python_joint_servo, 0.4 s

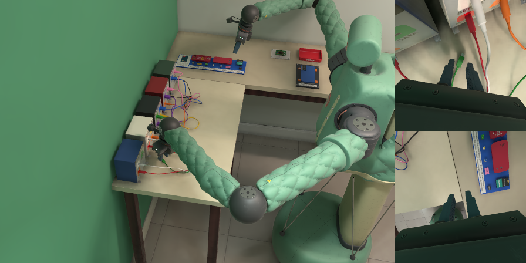R joints 128 81 -116 131 -90 85 -130, 589 -423 201, 26 0 -96, -2 -100 0, 23. L joints 92 49 -98 102 -95 69 -163, 831 223 36, 20 -15 -97, -60 -80 0, 26. Torso joints 541. Base. Camera 493 1458 1366, 11 -72 -68, -99 -16 1
right.servo_j([2.242, 1.412, -2.024, 2.281, -1.566, 1.489, -2.263])
right.gripper.move(0.023)
left.servo_j([1.610, 0.861, -1.713, 1.782, -1.649, 1.201, -2.843])
left.gripper.move(0.026)
torso.move(0.541)
base.move(0.000, 0.000, 0.000)

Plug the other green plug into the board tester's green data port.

left.servo_j([1.584, 0.859, -1.718, 1.778, -1.666, 1.177, -2.866])
